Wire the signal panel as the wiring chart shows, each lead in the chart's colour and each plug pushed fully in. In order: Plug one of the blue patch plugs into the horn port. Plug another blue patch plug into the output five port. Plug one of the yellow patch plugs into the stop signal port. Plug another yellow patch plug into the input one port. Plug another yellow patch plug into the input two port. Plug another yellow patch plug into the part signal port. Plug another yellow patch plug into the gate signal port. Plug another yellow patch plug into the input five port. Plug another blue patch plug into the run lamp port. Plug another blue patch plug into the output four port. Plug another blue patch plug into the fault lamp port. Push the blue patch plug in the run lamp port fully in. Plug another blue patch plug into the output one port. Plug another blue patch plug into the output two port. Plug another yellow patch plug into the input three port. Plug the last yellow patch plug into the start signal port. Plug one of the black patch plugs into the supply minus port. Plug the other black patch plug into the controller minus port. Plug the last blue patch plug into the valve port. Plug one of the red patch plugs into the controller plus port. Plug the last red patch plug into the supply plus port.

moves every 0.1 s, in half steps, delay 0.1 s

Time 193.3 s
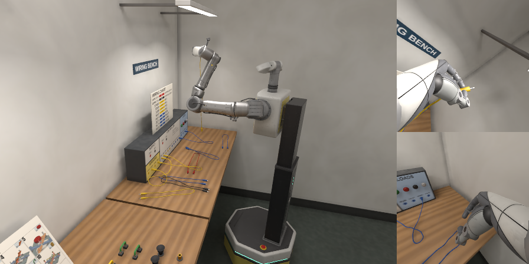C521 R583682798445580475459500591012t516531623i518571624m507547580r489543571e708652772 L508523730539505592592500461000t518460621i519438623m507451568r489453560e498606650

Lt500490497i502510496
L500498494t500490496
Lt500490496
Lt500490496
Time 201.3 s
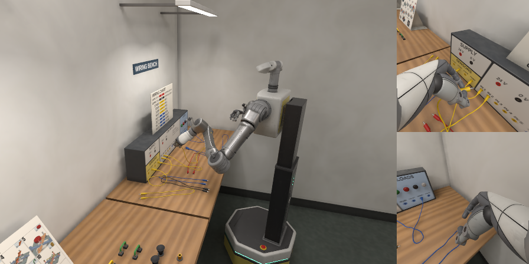C521 R582682797445580475459500591012t516531623i518571624m507547580r489543571e708652772 L465682643463577552562479575000t518460622i519438623m507451568r489453560e533666560

L460584436495454492500e513530522
L449586447500452496500e510532531
L436588465501452498500e497534554
L427582483500456500500e483530573
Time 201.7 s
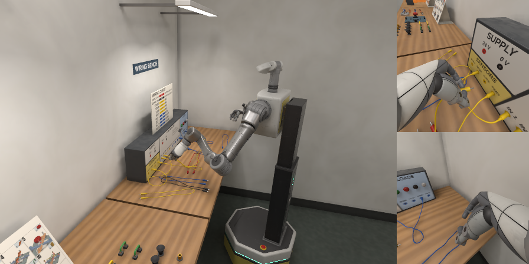C521 R583682797445580475459500591012t516531623i518571624m507547580r489543571e708652772 L453701631452580536532477592000t518460622i519438623m507451568r489453560e535672567

L434566499500472500500e476518564
L445546509
L460528511
L473516509
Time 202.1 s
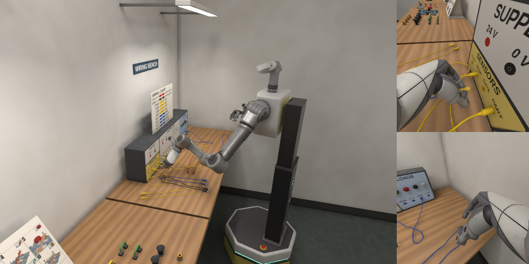C521 R582682797445580475459500591012t516531623i518571624m507547580r489543571e708652772 L439714631448580530520477595000t518460622i519438623m507451568r489453560e531674577

L485508505
L492502504
hold
hold
